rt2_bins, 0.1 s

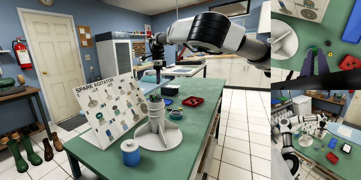R 714 180 220, 1 1 -100, 70 -72 0, 10. Base. Camera 155 719 403, 80 -53 -29, -57 -81 -9

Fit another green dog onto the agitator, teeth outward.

0 115 140 140 129 128 118 237 128 128 128
